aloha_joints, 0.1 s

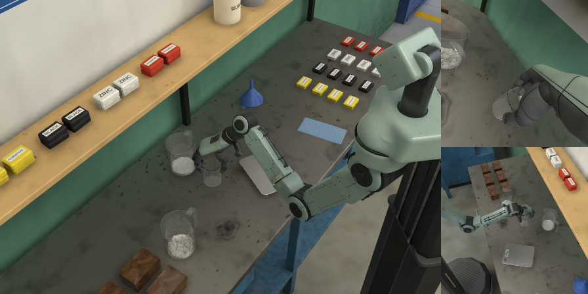R joints 59 25 96 25 -91 -36, 470 -463 144, 0 0 -100, 96 -27 0, 61, tips 20 15 149, 27 95 150, 4 96 150, -16 89 145. Torso joints 721. Camera 572 836 1539, -8 -71 -70, -99 13 -3
[1.036, 0.435, 1.667, 0.429, -1.594, -0.635, 0.53, 0.020, 0.015, 0.149, 0.027, 0.095, 0.150, 0.004, 0.096, 0.150, -0.016, 0.089, 0.145, 0.721]

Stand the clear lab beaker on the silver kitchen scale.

[1.120, 0.410, 1.711, 0.429, -1.621, -0.630, 0.40, 0.021, 0.036, 0.146, 0.027, 0.083, 0.148, 0.005, 0.089, 0.149, -0.016, 0.089, 0.145, 0.721]
